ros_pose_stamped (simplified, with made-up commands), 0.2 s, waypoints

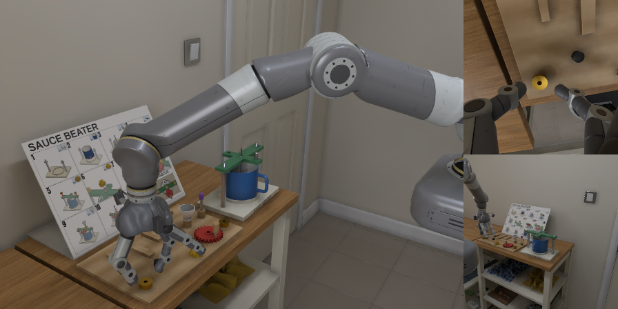R 592 489 56, 0 0 -100, -21 -98 0, 44, tips 0 -35 176, 30 124 157, 0 32 178, -30 125 157. Camera -42 1059 669, 54 -75 -38, -80 -60 3
pose: {position: {x: 0.5925, y: 0.4886, z: 0.0560}, orientation: {x: 0.994, y: -0.106, z: -0.001, w: 0.001}}
gripper: {position: 0.0440}
thumb: {thumb_x: 0.0000, thumb_y: -0.0349, thumb_z: 0.1756}
index: {index_x: 0.0303, index_y: 0.1243, index_z: 0.1573}
middle: {middle_x: 0.0000, middle_y: 0.0324, middle_z: 0.1780}
ring: {ring_x: -0.0303, ring_y: 0.1246, ring_z: 0.1569}

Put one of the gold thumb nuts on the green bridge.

pose: {position: {x: 0.5929, y: 0.4885, z: 0.0407}, orientation: {x: 0.994, y: -0.106, z: 0.000, w: 0.000}}
gripper: {position: 0.0423}
thumb: {thumb_x: 0.0000, thumb_y: -0.0327, thumb_z: 0.1755}
index: {index_x: 0.0303, index_y: 0.1244, index_z: 0.1572}
middle: {middle_x: 0.0000, middle_y: 0.0305, middle_z: 0.1779}
ring: {ring_x: -0.0303, ring_y: 0.1249, ring_z: 0.1566}
